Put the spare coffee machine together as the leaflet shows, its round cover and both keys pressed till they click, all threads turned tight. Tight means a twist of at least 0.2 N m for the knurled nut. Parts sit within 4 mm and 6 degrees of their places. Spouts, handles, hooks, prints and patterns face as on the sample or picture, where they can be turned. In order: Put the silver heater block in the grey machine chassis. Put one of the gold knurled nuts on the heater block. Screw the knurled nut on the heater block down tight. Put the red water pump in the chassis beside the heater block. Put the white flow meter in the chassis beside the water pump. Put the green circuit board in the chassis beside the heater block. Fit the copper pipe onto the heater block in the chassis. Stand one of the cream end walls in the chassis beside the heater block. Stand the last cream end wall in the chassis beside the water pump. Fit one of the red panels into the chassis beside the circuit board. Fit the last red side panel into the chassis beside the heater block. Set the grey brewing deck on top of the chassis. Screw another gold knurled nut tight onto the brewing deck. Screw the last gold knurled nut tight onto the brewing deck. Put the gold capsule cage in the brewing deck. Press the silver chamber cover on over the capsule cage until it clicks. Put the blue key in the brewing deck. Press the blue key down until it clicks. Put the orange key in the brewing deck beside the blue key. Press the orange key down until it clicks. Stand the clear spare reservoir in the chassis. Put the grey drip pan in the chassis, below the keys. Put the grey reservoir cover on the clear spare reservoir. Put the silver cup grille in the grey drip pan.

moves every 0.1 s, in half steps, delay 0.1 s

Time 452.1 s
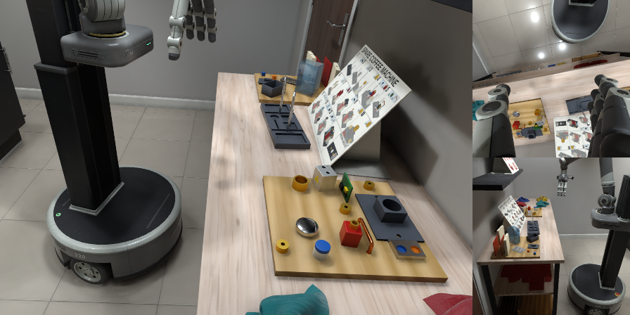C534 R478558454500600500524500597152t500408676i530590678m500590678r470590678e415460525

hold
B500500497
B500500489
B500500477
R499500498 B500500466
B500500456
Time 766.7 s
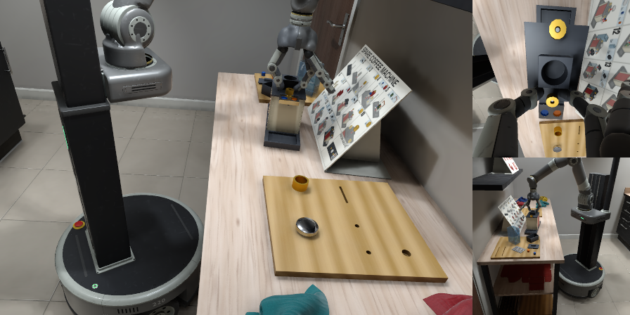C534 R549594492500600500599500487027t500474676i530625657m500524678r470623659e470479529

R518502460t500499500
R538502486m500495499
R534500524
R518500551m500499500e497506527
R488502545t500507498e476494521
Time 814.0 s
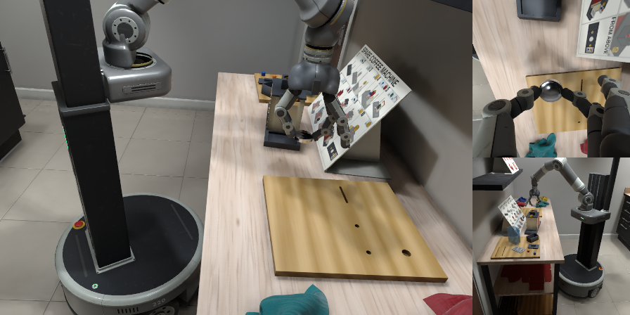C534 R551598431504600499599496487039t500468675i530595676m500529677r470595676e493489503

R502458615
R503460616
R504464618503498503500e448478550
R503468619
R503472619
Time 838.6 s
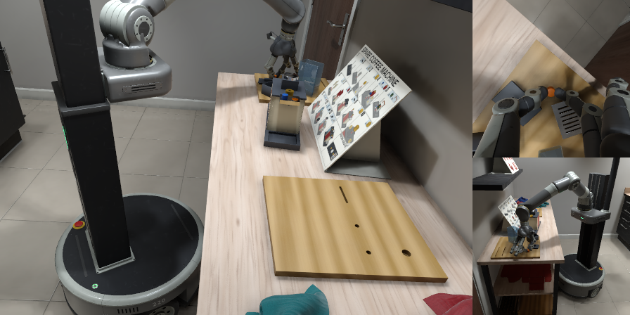C534 R557627611491597521580495559011t500482675i530611668m500516677r470614666e480516568

Rr500493505
Rm500485494r500497502
hold
hold
R500484500
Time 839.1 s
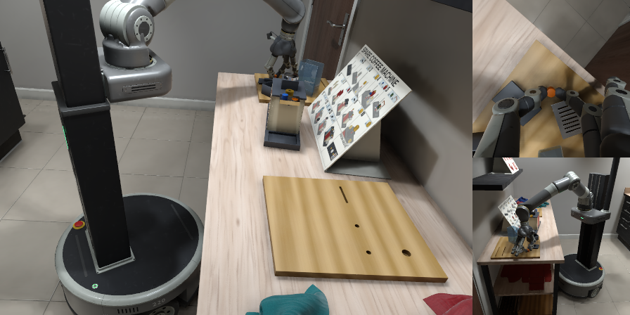C534 R557627611491597521580495559012t500481675i530608670m500516678r470606672e480516568

R500462500
R500434500
R499410496500502500500
R500398476500514500500t500510496m500483493
R498396452500530500500e458438473
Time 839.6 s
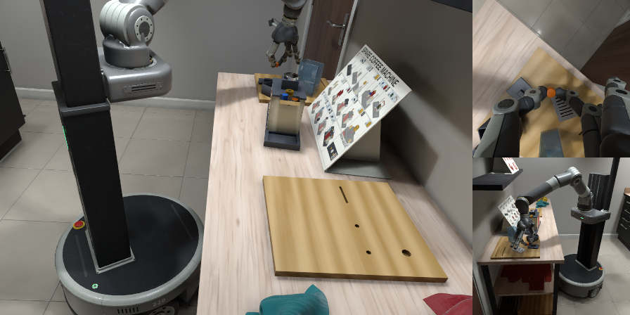C534 R557611610492597522582494558012t500481675i530608670m500516678r470606672e477509565

R494408429500546500500e448436474
R494422413498558501500t500513495m500480491
R494432405498564501500t500515494m500476489
R496438400498566501500t500517493m500473487
R494440402498566501500t500519492m500470485
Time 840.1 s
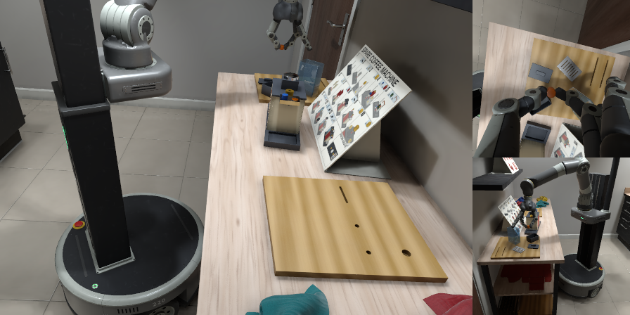C534 R556588588504597523599494510012t500481675i530608670m500516678r470606672e463491556

R496440403498566501500t500521490m500467483e449466478
R496444403498566501500e452474484
R496450403498566501500e457480487
R496458403498564501500e464488495
R496466403498564501500e470496505
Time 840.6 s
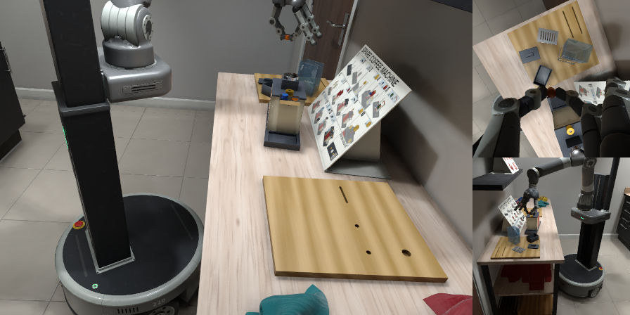C534 R555572560516597517586495449011t500482675i530608670m500516678r470606672e449481549

R496476403498566501500e476504515
R496484403497566500500e485514526
R497492402497566500500e496522535
R498500403498566501500e508528540
R498510403498566501500
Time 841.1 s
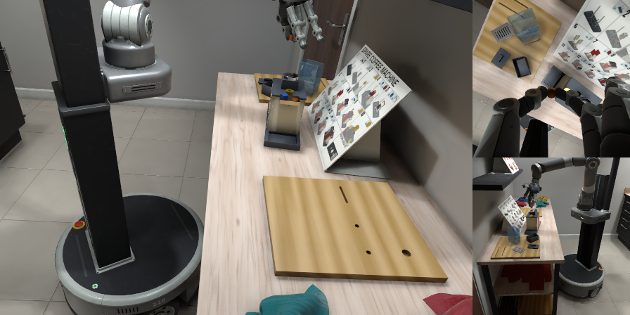C534 R554567533523597505538495408011t500482675i530608670m500516678r470606672e443482552

R498518403497566500500
R497524405497564500500
R497528405498564501500
R498534403500566500500
R498534403499564498500
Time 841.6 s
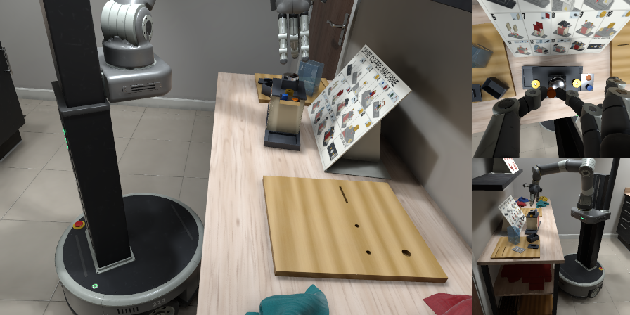C534 R553573506520597490475495403011t500482675i530608670m500516678r470606672e454493563

R497534405497564500500
R497536405498564501500
R499542413500558500500
R499548429499548498500
R499544459499526498500
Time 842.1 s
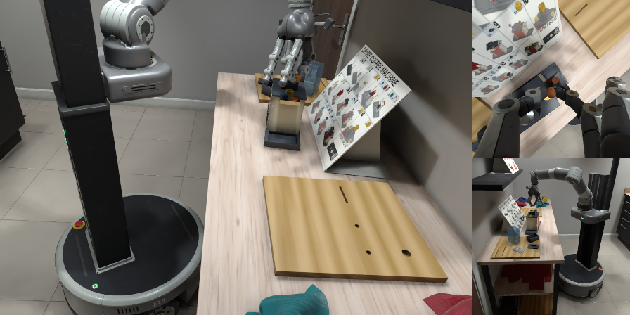C534 R553585480511597480425495434011t500482675i530608670m500516678r470606672e475507565

R500536487
R499520498498500501500
Rt500515494i500499500m500474488r500501499
R500500503t500510496i500498501m500482492
Rt500508497i500499500m500485494
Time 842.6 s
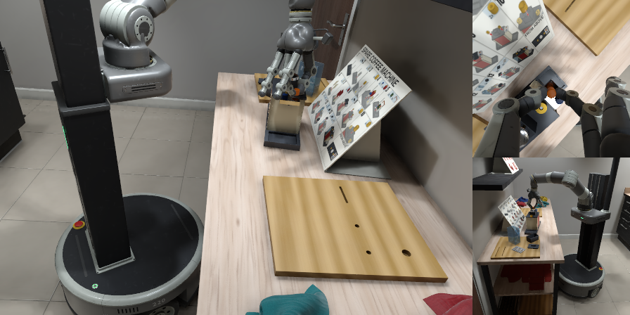C534 R553591476509597479420494440011t500482675i530607671m500516678r470604673e481513564

Ri500496502
Rr500505497
R499492498i500495503
R499478498
R488474484499500498500
R468480457497500497500
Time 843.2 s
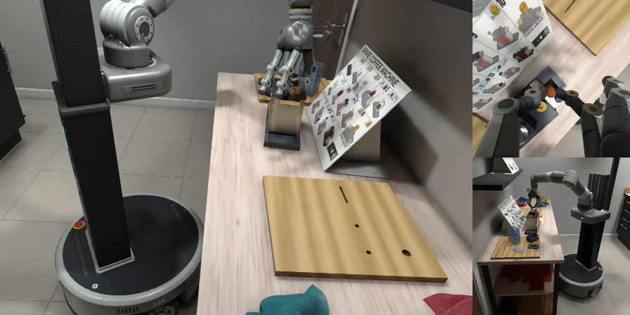C534 R552589476509597479420494440012t500481675i530601674m500516678r470606672e481512564

R453498440496500495500e499486490
R451516434496500495500e508492488
R456536440497500497500t500510496m500483492r500501499e515498484
R461556449t500513495m500479491
R467572459499502498500t500515494m500476489
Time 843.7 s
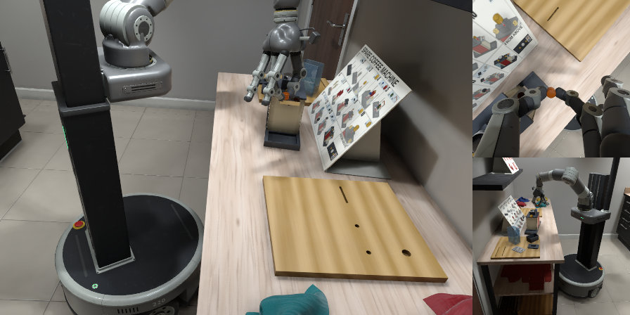C534 R541591461513596477420496440012t500481675i530600674m500516678r470607671e482508561

R474578467t500517493m500473487
R478582471t500519492m500470485
R481584474t500521491m500467483
R485582479
R487580485
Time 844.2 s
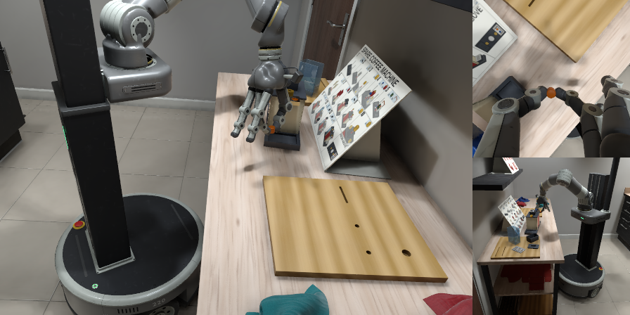C534 R534613452513596476420496440011t500481675i530600674m500516677r470603673e491513555

R493568492
R497550497
R500528500
R500510500
Rt500516493i500499500m500474487r500504497
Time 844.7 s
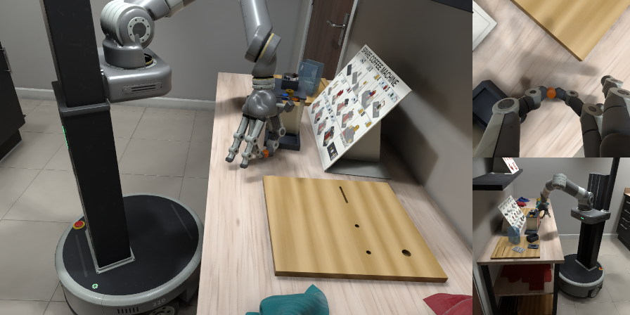C534 R532629449513596476420496440011t500481675i530600674m500516677r470603673e499519551

Rt500510496i500498501m500482492r500503498
Rt500509497m500485494
R500502500i500498501r500505497
R500506500i500499500
R500510500
R500510500
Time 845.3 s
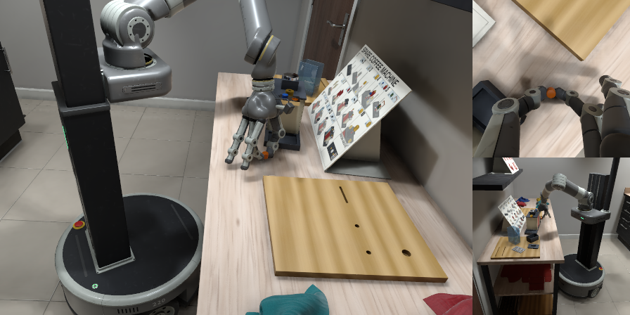C534 R532630449513596476420496440012t500481676i530597676m500516678r470606672e499520551

R500508500i500498501
hold
Rt500511496m500483493r500501499
Rt500512496m500481492
Rt500514495m500478490
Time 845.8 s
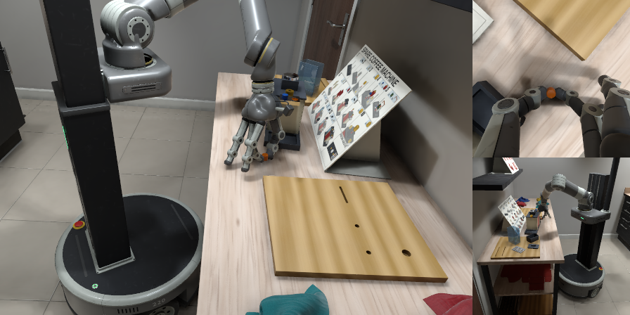C534 R532631449513596476420496440012t500481676i530596676m500516678r470606672e500521551

Rt500507498m500489496r500502499
Rt500499500m500500501
Rt500498500m500502500
Rt500497500m500502500
Rt500495500m500503499
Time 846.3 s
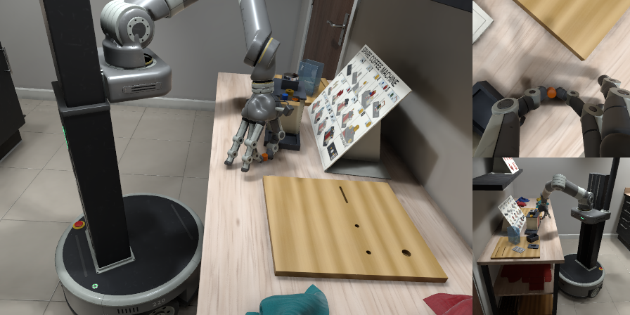C534 R532631449513596476420496440015t500480675i530596676m500518679r470606672e500521551

Rt500492500i500508496m500506499r500506496
Rt500491501i500517490m500506500r500512491
Rt500491501i500521487r500509493
Rt500493501i500520486r500513490
Rt500494501i500514490r500512490
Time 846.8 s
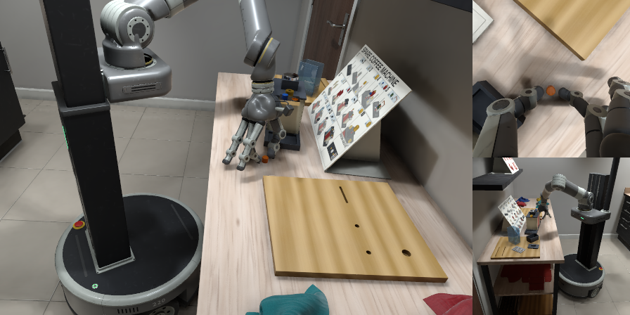C534 R532631449513596476420496440028t500473675i530613667m500525678r470612668e500521551

Rt500495501i500508493r500511491
Ri500504496r500508493
Ri500502498r500505496
Rt500497501i500505496r500504496
Rt500498501r500502498
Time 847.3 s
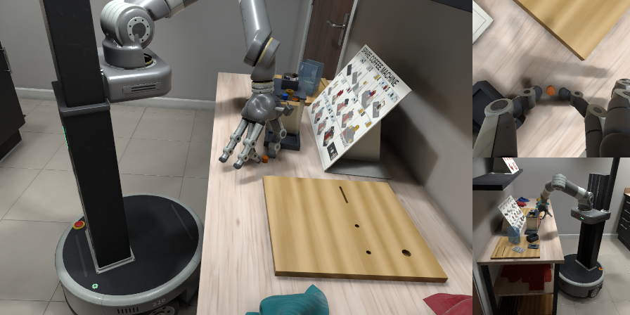C534 R532631449513596476420496440031t500470676i530620661m500525678r470623658e500521551

hold
Rt500499501
R501502502501500502500
R502502499504500505500
R503502497511500509500t500499501
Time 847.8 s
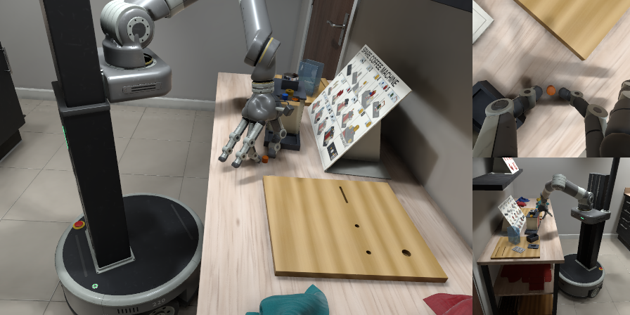C534 R532631449513596477420496440031t500471676i530625657m500525678r470625657e500520551

R503500497515500514500
R503500495519502516500t500499501
R503500495520502517500
R502498493517502514500
R502498496512500511500t500501500
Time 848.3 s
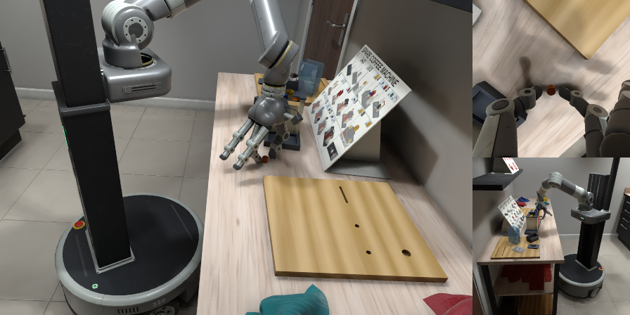C534 R533631449499600492420495440031t500470677i530625657m500525678r470625657e506518540

R500498497507500508500
Rt500502499
Rt500502499
hold
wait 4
R500502500t500508500m500491500
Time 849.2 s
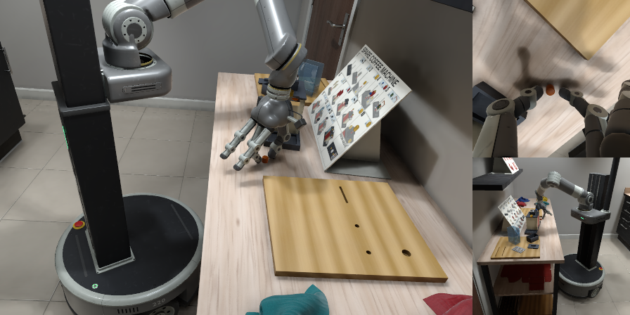C534 R533631448495600496420494440029t500472676i530625657m500525678r470625657e508518535

R500504500t500502499i500499501m500496499
Rt500509497i500497503m500485495r500495504
Rt500505500i500499500m500495500r500499500
Rt500503501r500501500
Rt500502500i500500499m500496499r500501499
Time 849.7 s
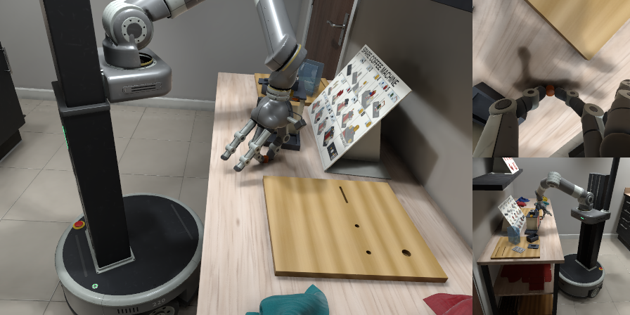C534 R533631448495600496420494440015t500478675i530622659m500516677r470622659e508519535

Rt500510496i500499501m500481491r500497503
Rt500518491i500497503m500470483r500493506
Rt500519491i500494504r500492506
Rt500521491i500493505m500470485r500492506
Ri500492505r500492506
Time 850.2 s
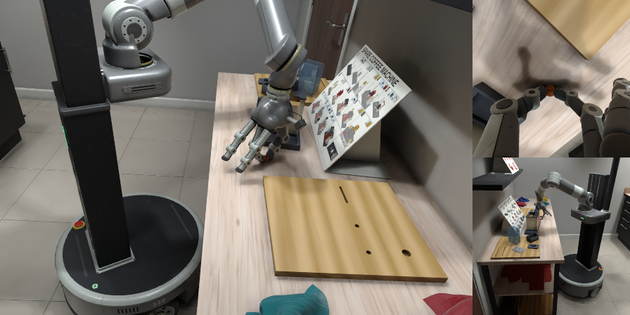C534 R533631448495600496420494440011t500480675i530615665m500514676r470617663e508518535

Ri500492505r500492505
Ri500492505r500492505
Ri500492505r500492505
Ri500492504r500492505
R500496500i500494503r500492505
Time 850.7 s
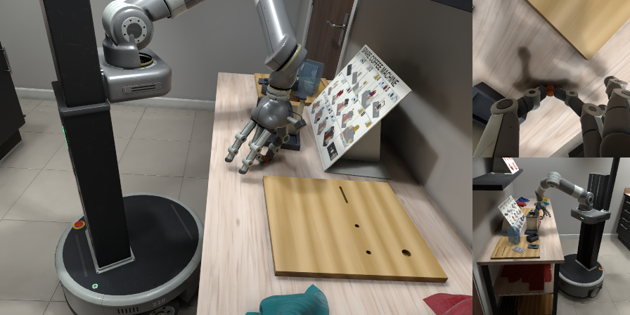C534 R533631448495600496420494440011t500480675i530603672m500514676r470605671e508518535

R500482500i500495502r500491504
R501464502i500495502r500493503
R510440505e481474509
R525418510502500499500e474468512
R545406519
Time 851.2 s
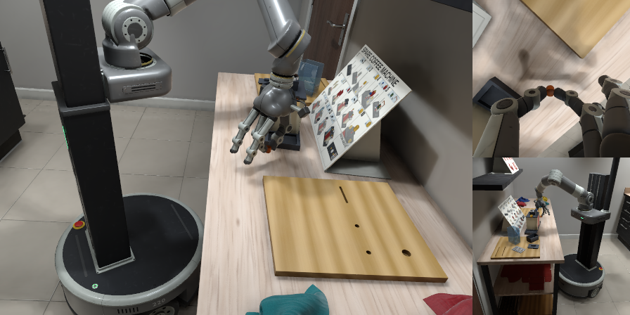C534 R535621449496600496420494440011t500480675i530595676m500514676r470595676e505514536

R562404526
R570406532
R569408540
R554414556
R537424574500498500500
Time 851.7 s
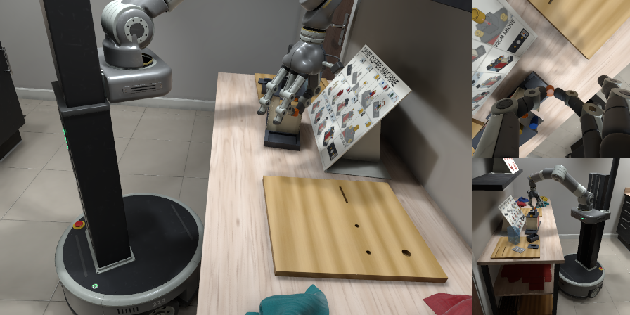C534 R551595458496600496420494441011t500480675i530595676m500514676r470595676e498507539

R511456586
R490490583
R488518550501500502500
R496532517e506518516
R502524499
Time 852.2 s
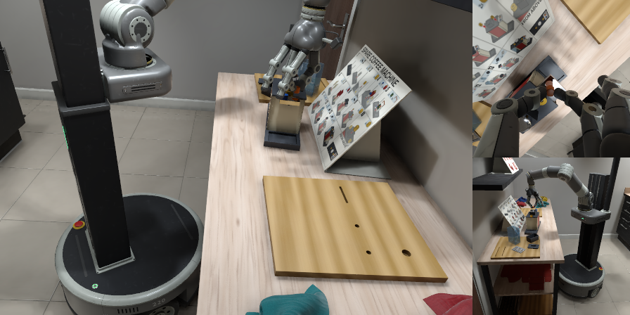C534 R552589476496600496420494440011t500480675i530595676m500514676r470595676e488504549

hold
hold
R500500500
hold
hold
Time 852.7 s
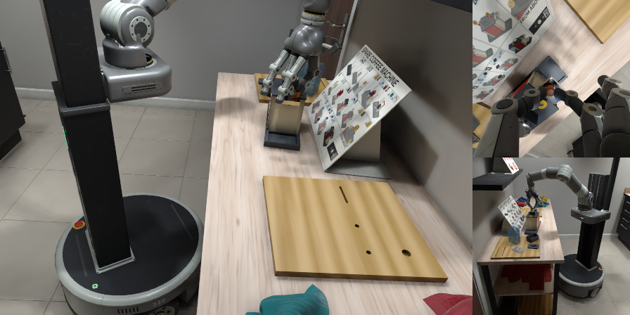C534 R553591476495600496420494440011t500480675i530595676m500514676r470595676e490506550

hold
hold
hold
R500502500
R499506498
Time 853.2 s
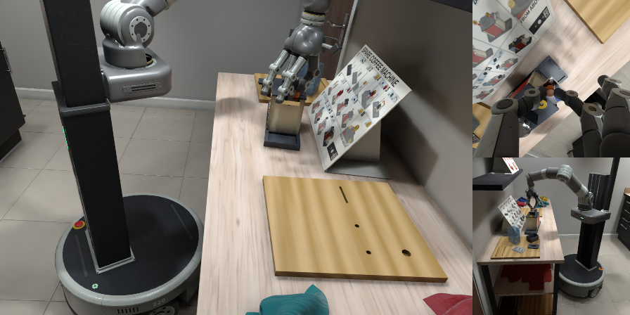C534 R553591476495600496420494440011t500480675i530595676m500514676r470595676e490506550

R499510498502498499500
R498508501
hold
R500500500
hold
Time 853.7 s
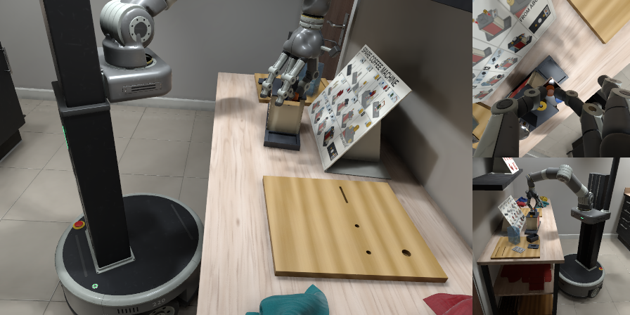C534 R552593476496600497421495439011t500480675i530595676m500514676r470595676e490506550

Rt500519492m500472486
Rt500510496m500486494
Rt500499500m500499500
Rt500498500m500501500
Rt500497500m500502500
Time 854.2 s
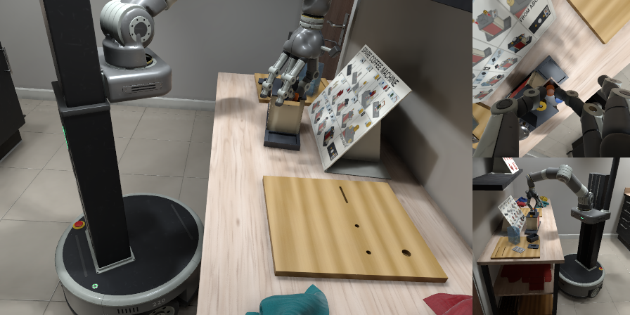C534 R552593476496600497421495439013t500479675i530595676m500515677r470595676e490506550

Rm500502500
hold
Rt500499500
Ri500511494m500503500r500511495
R500496500i500517491m500504501r500520489
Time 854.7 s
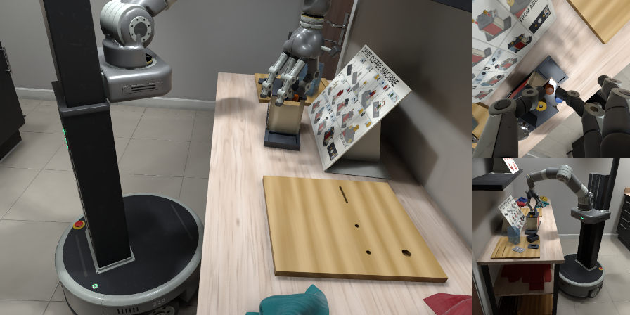C534 R552593476496600497421495439018t500476675i530595676m500517677r470595676e490506550

R501490502t500499501i500517491m500504501r500520488
R501486502i500516490m500503501r500516489
R500484500i500514490r500512491
R500488500t500499500i500511491m500502500r500509493
hold
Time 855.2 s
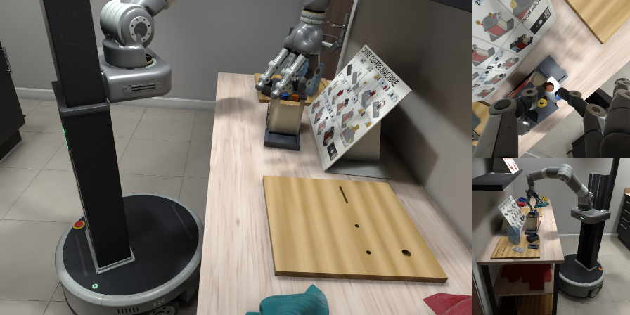C534 R553590476496600497421495439023t500475676i530620661m500522678r470621660e489504549

Rm500501500r500502498
Ri500504497
hold
Ri500502498r500502498
Ri500501499
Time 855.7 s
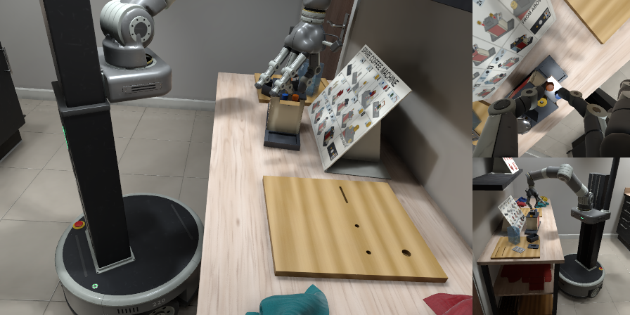C534 R553590476496600497421495439025t500475676i530624657m500523678r470622659e489504549

Rt500505500m500496500
hold
Rm500496500
Rt500505500m500496500
Rt500504500m500496500
Rt500504500m500496500
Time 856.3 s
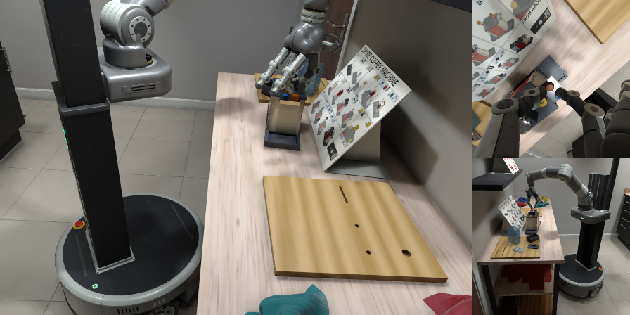C534 R553590476496600497421495439015t500480676i530625657m500518678r470622659e489504549

Rt500504500m500495500
Rt500504500m500496500
Rt500504500m500495500
Rt500504500m500495500
Rt500504500m500495500
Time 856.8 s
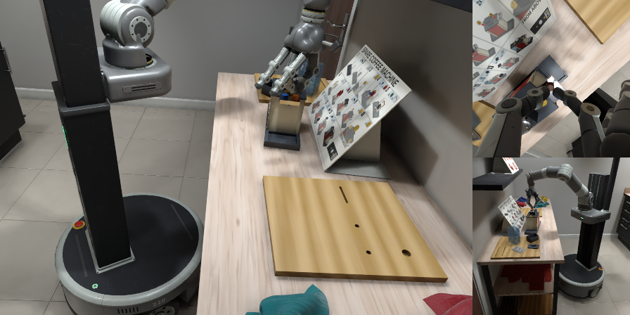C534 R553590476496600497421495439003t500486676i530625657m500512678r470622659e489504549

Rt500504500m500496500
Rt500501500m500498500
Rt500507497i500497503m500489495r500501499
Rt500508497i500493506m500487495r500494505
Rt500509497i500493506m500486494r500490508
Rt500502499i500492506m500496498r500489508
